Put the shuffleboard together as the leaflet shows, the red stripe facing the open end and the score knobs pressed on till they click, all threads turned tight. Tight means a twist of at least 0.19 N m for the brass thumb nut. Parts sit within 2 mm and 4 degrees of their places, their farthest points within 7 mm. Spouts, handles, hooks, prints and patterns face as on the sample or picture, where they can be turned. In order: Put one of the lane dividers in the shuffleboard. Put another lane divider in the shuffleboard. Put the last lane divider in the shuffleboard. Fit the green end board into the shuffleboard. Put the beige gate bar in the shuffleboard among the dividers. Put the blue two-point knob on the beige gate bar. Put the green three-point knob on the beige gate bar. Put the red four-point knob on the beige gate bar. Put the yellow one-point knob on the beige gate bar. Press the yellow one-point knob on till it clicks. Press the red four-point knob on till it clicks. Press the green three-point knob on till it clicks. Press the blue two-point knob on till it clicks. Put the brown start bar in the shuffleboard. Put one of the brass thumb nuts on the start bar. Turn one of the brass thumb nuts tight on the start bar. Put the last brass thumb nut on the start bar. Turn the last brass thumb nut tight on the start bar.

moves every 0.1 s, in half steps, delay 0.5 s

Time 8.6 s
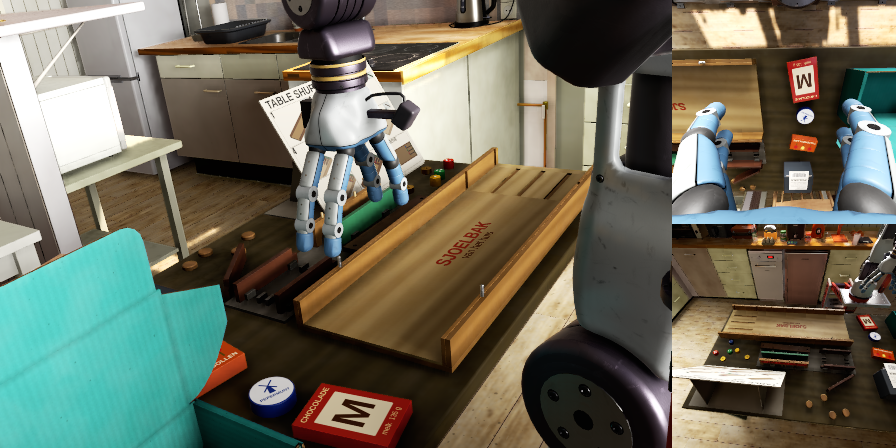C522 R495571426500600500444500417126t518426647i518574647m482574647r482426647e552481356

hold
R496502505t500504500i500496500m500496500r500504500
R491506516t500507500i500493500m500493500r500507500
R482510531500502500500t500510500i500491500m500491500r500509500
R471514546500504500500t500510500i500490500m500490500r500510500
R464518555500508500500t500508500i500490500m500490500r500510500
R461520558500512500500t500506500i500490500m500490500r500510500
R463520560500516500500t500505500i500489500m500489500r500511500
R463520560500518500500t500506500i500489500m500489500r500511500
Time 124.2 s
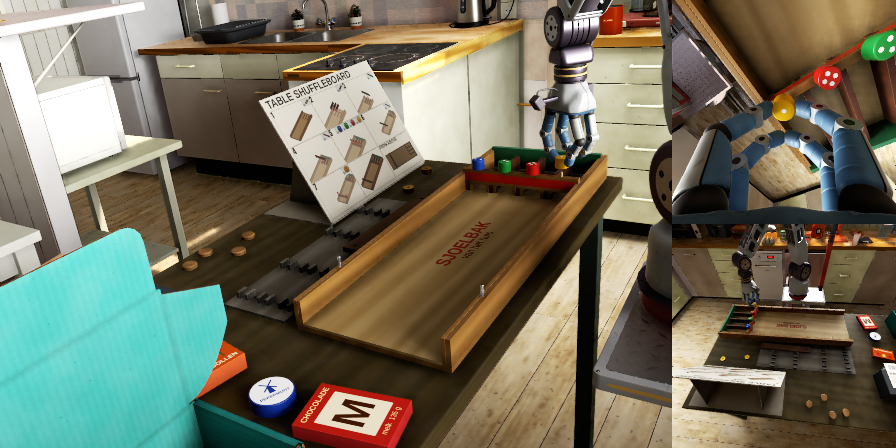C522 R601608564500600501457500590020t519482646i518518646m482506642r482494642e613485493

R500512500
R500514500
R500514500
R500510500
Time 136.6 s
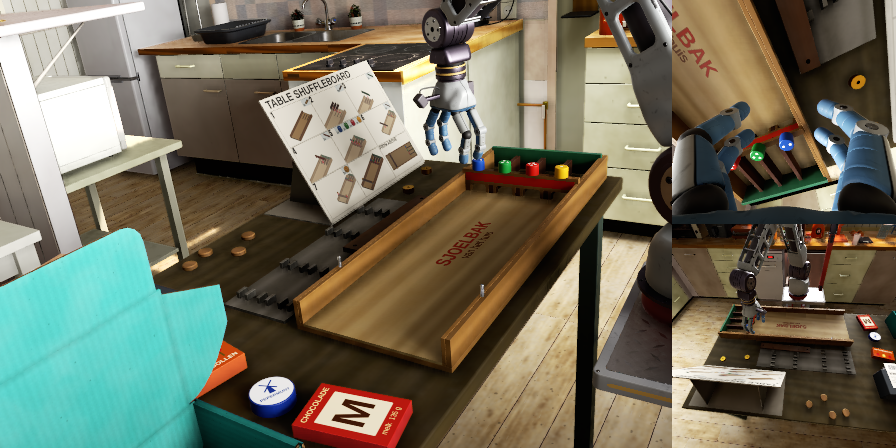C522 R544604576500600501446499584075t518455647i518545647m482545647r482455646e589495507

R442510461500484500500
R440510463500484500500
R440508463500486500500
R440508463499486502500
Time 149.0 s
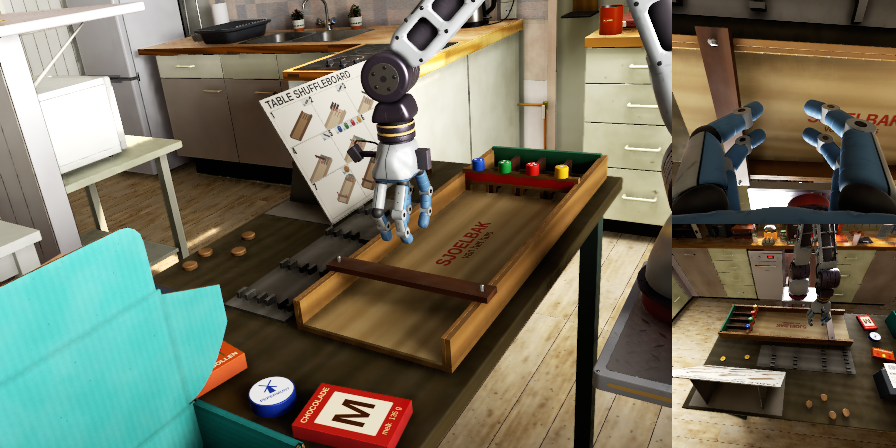C522 R514609503500600499549501587045t518470646i518531647m482531647r482469646e583487476

R529506642502484501500
R529506642500484500500
R531506643500484500500
R531506643503486500500
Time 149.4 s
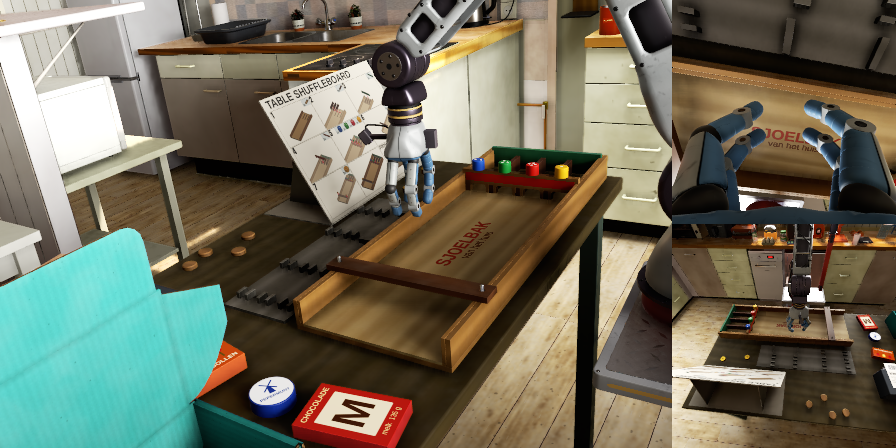C522 R521610535500600499538501592045t518470646i518531647m482531647r482469646e581491492

R531506643503486500500
R529506642503484500500
R529508642500484500500
R530506640502484501500
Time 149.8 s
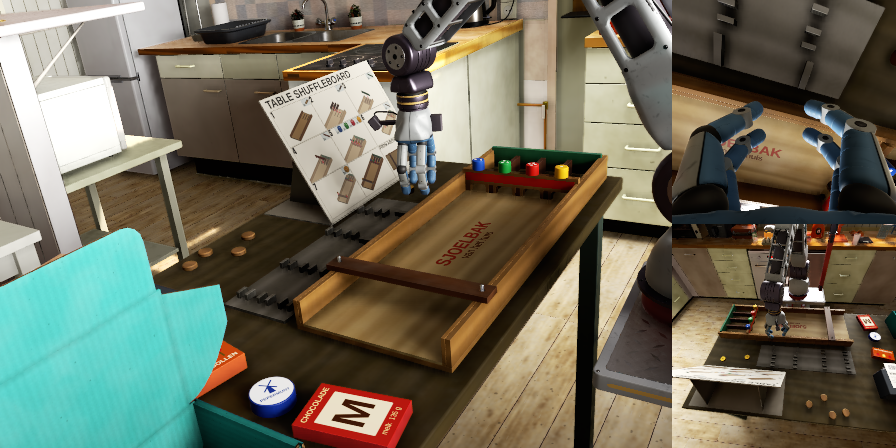C522 R526611560500600499529501596045t518470646i518531647m482531647r482469646e580496504

R530508640502486501500
R528506636503488500500
R525512621501492498500
R520514600
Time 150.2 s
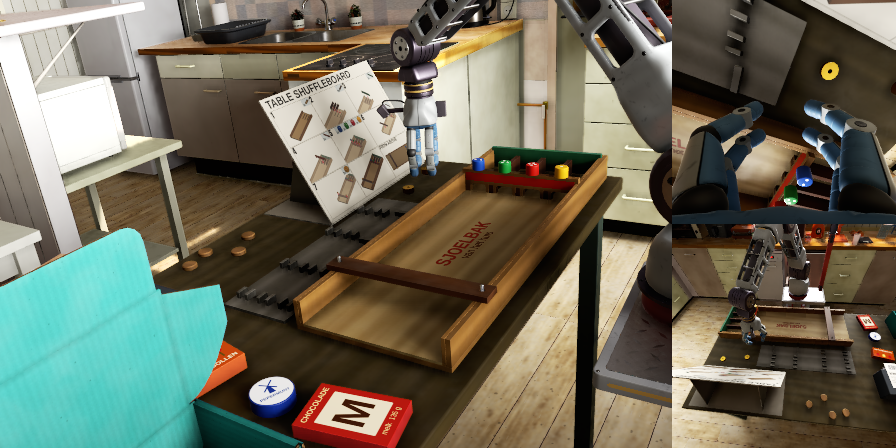C522 R533613593500600499518500598045t518470646i518531647m482531647r482469646e580509525

R515522574502498501500
R510526547
R505522524
R501514508
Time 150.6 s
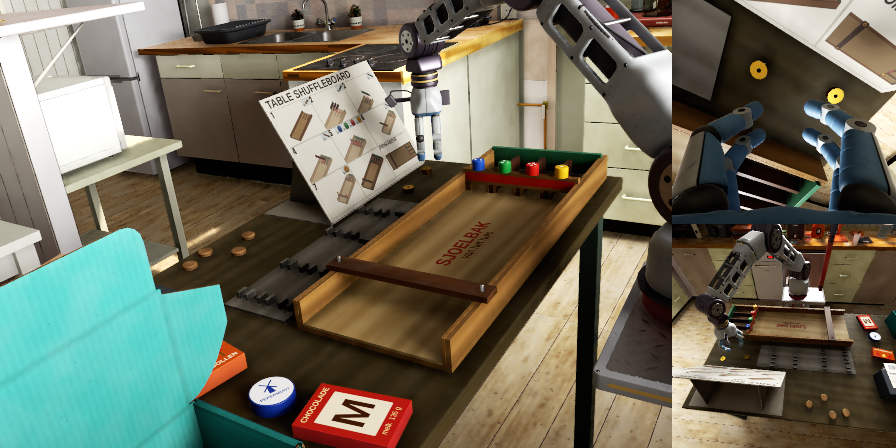C522 R538614617500600499509501600045t518470646i518531647m482531647r482469646e580522538

R499506502
hold
hold
hold
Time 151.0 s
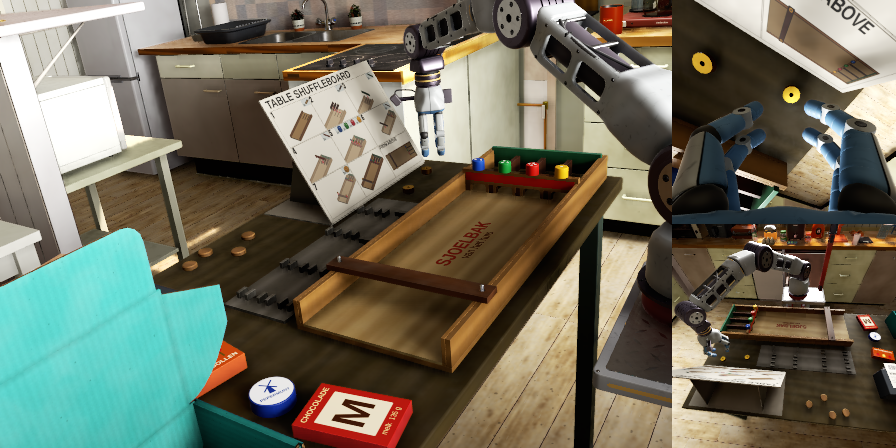C522 R542618633500600499507501600045t518470646i518531647m482531647r482469646e580537549

R499512502t500503500i500496500m500497500r500503500
R498526503t500504500i500495500m500495500r500504500
R498544503t500504500r500504500
R499550502t500501500i500497500
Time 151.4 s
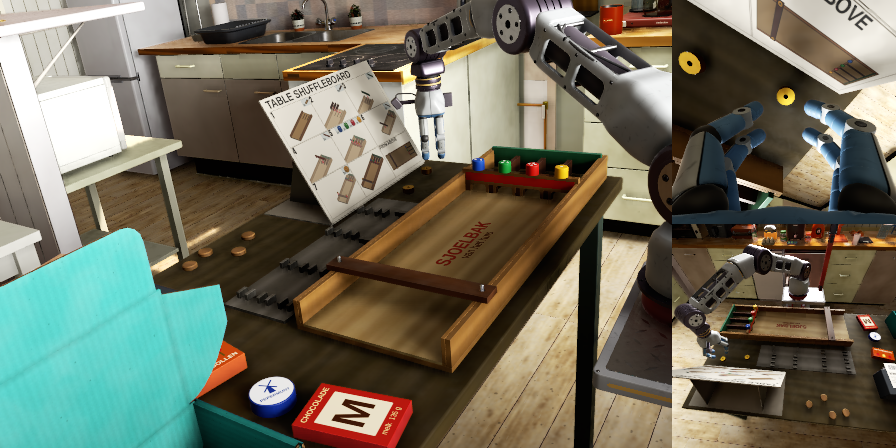C522 R542620634500600500507500600045t518470646i518531647m482531647r482469646e580539550

R500544500t500506499i500490498m500491498r500509498
R500526500t500501500i500499500m500499500r500502500
R500512500t500504499i500494498m500494498r500506499
Rt500498501i500504501m500504501r500497501
hold
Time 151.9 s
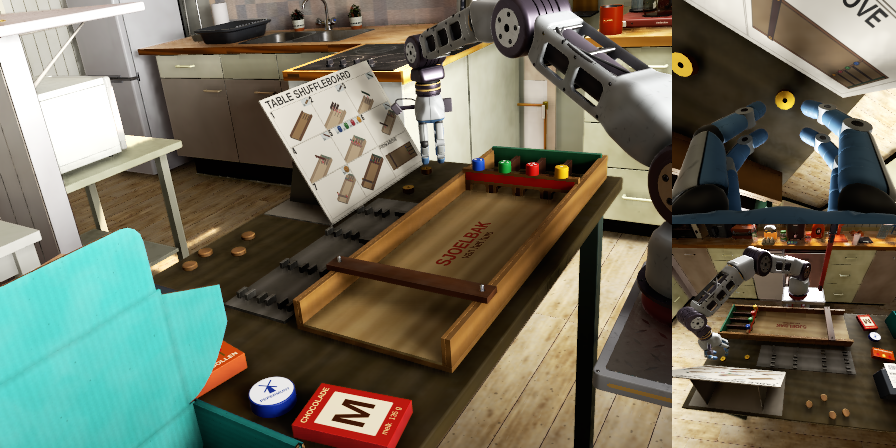C522 R541626635500600500507500600037t518474646i518526647m482526646r482473646e579542551

hold
Rt500503500i500497500m500497500r500503500
Rt500505500i500495500m500495500r500504500
Rt500505500i500495500r500504500
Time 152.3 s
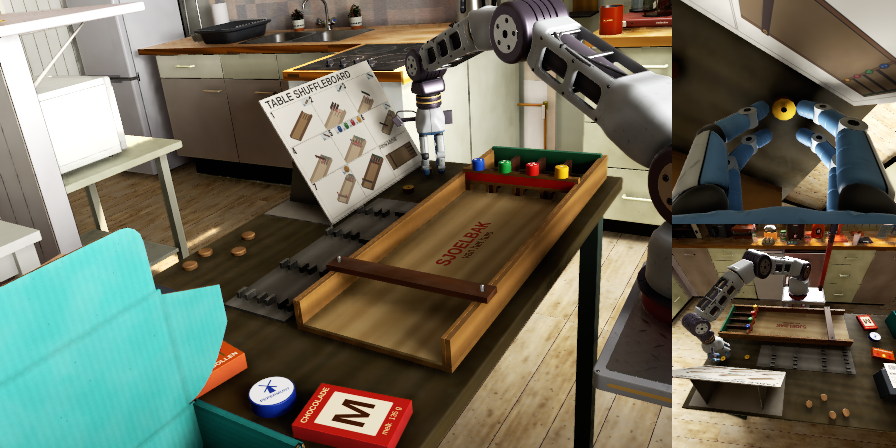C522 R541631635500600500507500600029t518476646i518522646m482522646r482477646e579543552

Rt500505500i500495500m500496500r500504500
Rt500505500i500495500m500495500r500504500
Rt500500499i500500499r500504500
Rt500503499i500495498m500497499r500503499
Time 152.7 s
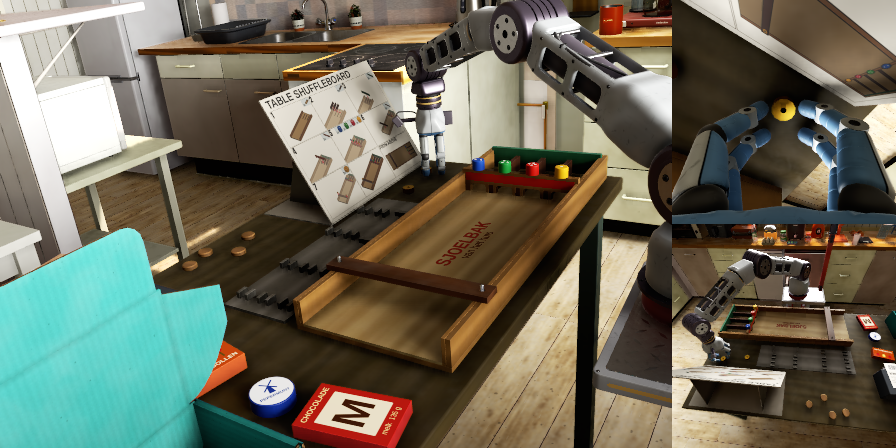C522 R541631635500600500507500600030t518477647i518523647m482523646r482477646e579543552

Rt500509497i500487496m500491497r500509497
Rt500514495i500480493m500485493r500515494
Rt500514494i500479492m500485493r500515494
R500494500t500515495i500479492m500490496r500511496
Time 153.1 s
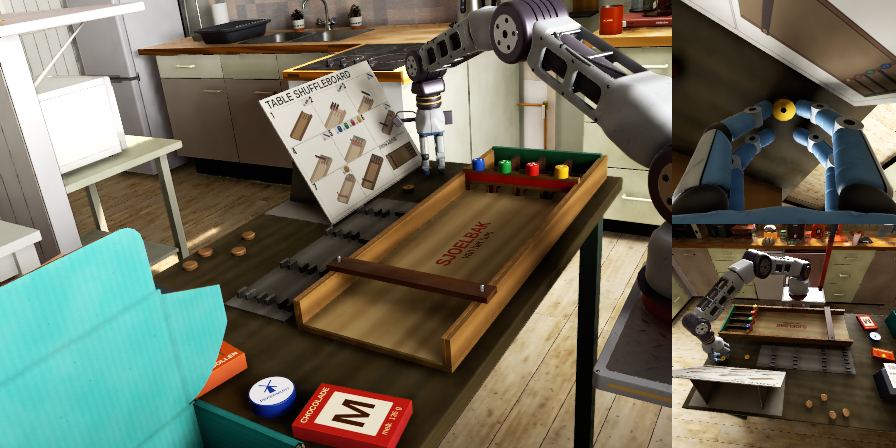C522 R541631635500600500507500600023t518481647i518520647m482518646r482481646e579543552

R500482500t500515495
R494468488502498501500
R485460466500494500500t500514495i500480493m500494498r500505498
R474458438500482500500t500511496i500483494m500497499r500502499
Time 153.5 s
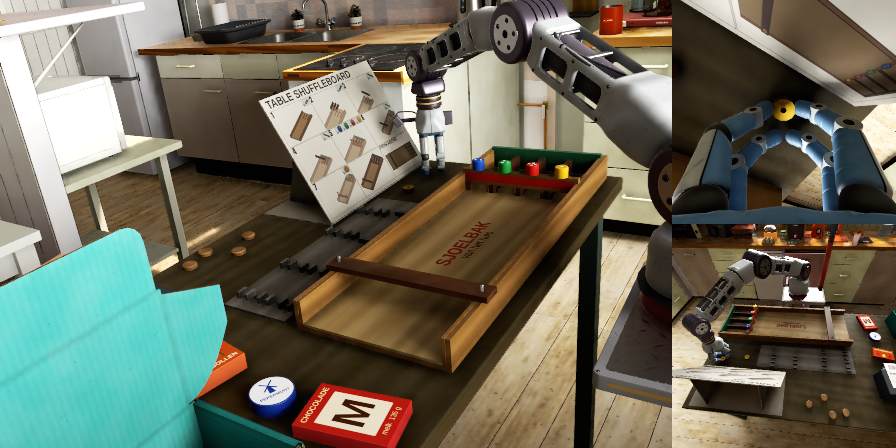C522 R541631635500600500507500600020t518482646i518518646m482506642r482493642e579543552

R465466416500464500500t500509497i500486495m500499500r500499500
R458472399500440500500t500508497i500488496m500502501r500497501
R454482388500416500500t500507498i500490497m500504501r500497501
R450484383500400500500t500506498i500491497m500504501r500497501
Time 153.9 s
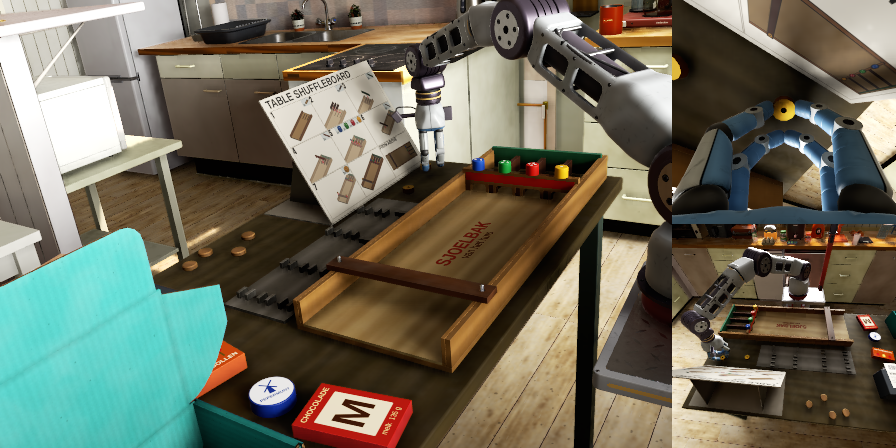C522 R541627633499600500506500600020t518483647i518518647m482506642r482494642e579541551

R450484380498392499500m500504501r500497501
R449484382498390499500m500502501
R451484381498390499500t500508497i500489496m500499500r500501500
R450484383500390500500t500509497i500488496m500497499r500503499
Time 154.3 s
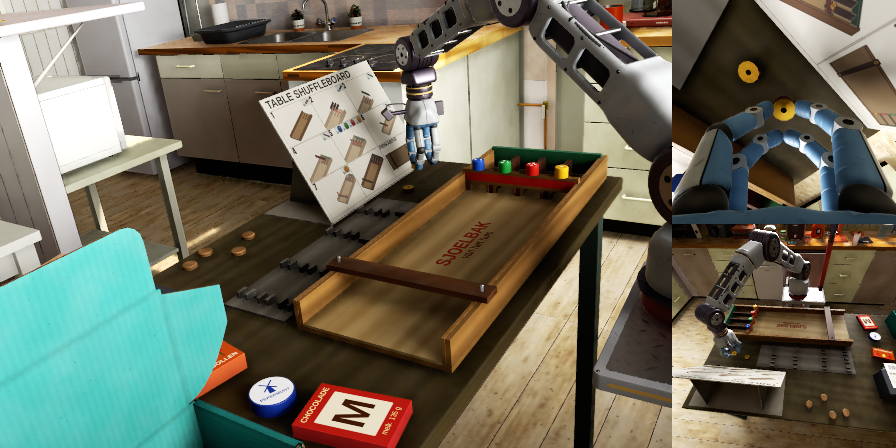C522 R533620616500600501476499597021t518482647i518519647m482507643r482491643e577526540

R450484383497390500500i500487496
R450484383497390500500i500488496
R450484383498390499500t500508497r500500499
R450484380500390500500i500489496m500501500r500499500
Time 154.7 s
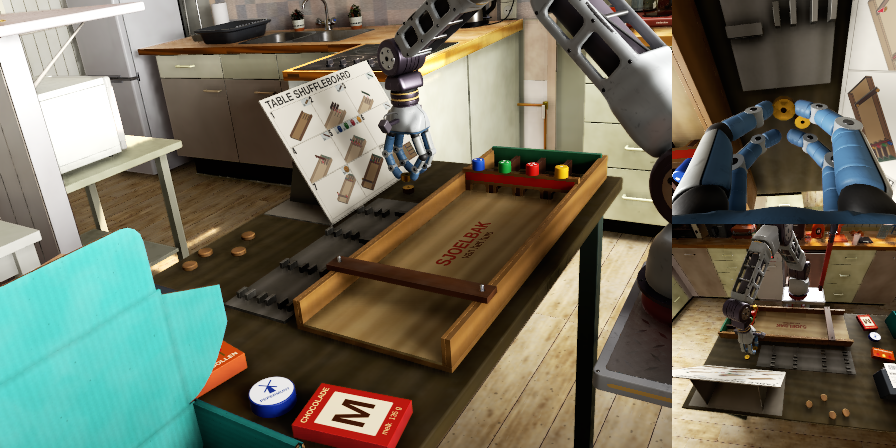C522 R523617592500600501416499555021t518482647i518519647m482511644r482489644e574513526

R451486381498390499500t500507498i500490497m500502501r500498501
R451486381497392500500m500501501
R450486383498392499500t500508497i500488496r500501500
R450484383500390500500
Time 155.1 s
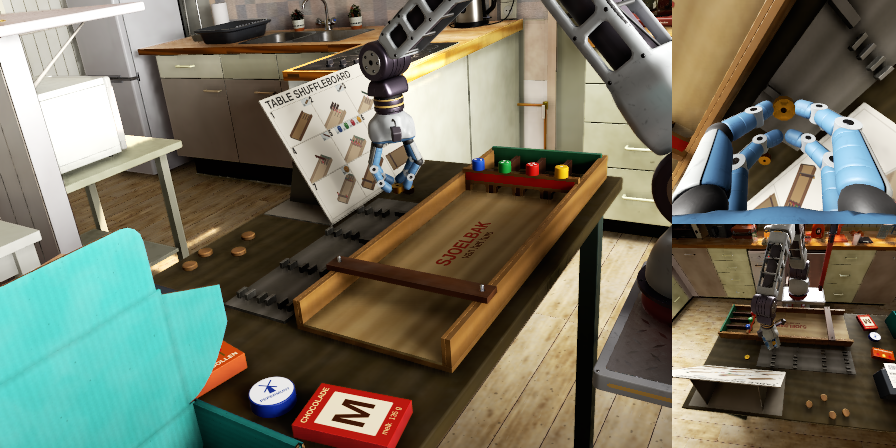C522 R514614568500600501402500482021t518482647i518519647m482508643r482491643e572504512

R450484383500390500500t500507497i500490497r500499500
R450484383497392500500i500491497m500501500
R451486386497394500500t500506498r500498501
R454486391498404499500t500508497i500489496m500499499r500501500
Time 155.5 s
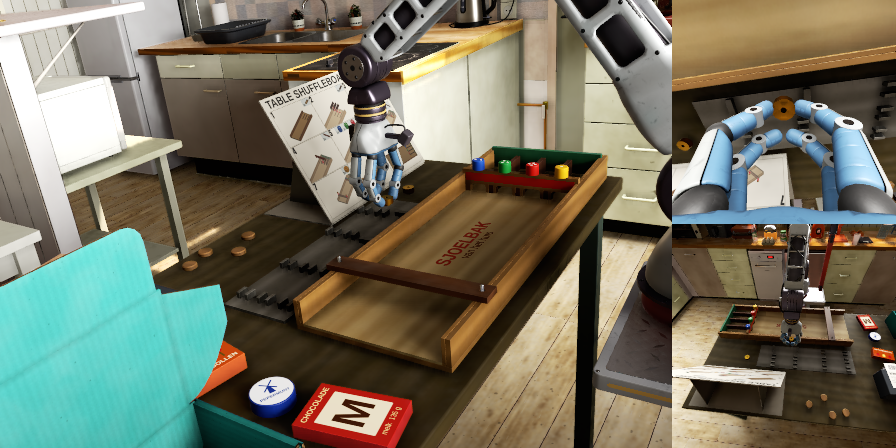C522 R504611544500600501441500419021t518482647i518519647m482510644r482490644e570499499

R458488396500420500500t500510496i500486495m500496498r500504498
R460492403500442500500i500485495
R463496412497462500500m500496499r500504499
R470506430498480499500t500511496i500484494m500497499r500503499
